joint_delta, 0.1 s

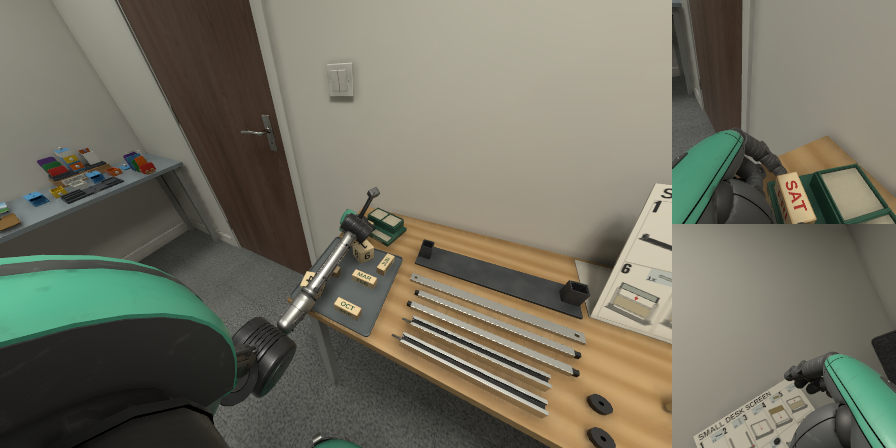R joints -20 8 89 141 104 -62 29, 268 -456 376, 83 50 -24, 56 -74 39, 96, tips 15 -12 123, 21 106 124, 4 106 125, -13 107 122, -28 104 102. L joints 27 12 -1 84 -22 -58 101, 665 361 40, 69 -14 -71, -20 -98 0, 30, tips 16 -17 124, 15 -78 126, 6 -45 62, -10 -43 56, -22 -42 51. Torso joints 221. Base. Head 36 32. Camera 139 52 532, 60 50 -62, 58 -81 -9

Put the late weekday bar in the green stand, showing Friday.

L501500500496499501501485t500488498i501512498m500501501r500500500l501501501 B500500500
